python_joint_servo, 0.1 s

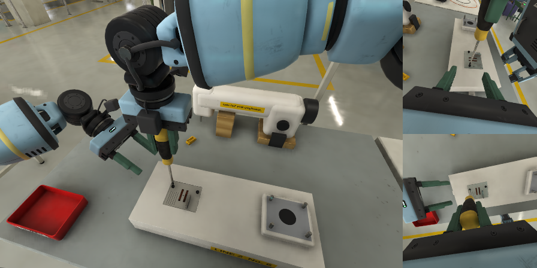R joints 138 -6 -105 81 -60 78 87, 417 110 233, 1 0 -100, -11 -99 -1, 29. L joints 83 55 -69 94 132 -75 99, 447 182 137, -28 -80 -53, -95 32 1, 60. Torso joints 457. Base. Head 6 45. Camera 164 8 527, 71 7 -70, 10 -99 0
right.servo_j([2.406, -0.112, -1.837, 1.415, -1.041, 1.355, 1.517])
right.gripper.move(0.029)
left.servo_j([1.452, 0.962, -1.205, 1.649, 2.302, -1.306, 1.735])
left.gripper.move(0.060)
torso.move(0.457)
base.move(0.000, 0.000, 0.000)
head.move(0.100, 0.778)

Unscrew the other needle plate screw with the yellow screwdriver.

right.servo_j([2.467, -0.128, -1.900, 1.417, -0.965, 1.300, 1.990])
right.gripper.move(0.000)
left.servo_j([1.455, 0.963, -1.204, 1.652, 2.302, -1.306, 1.738])
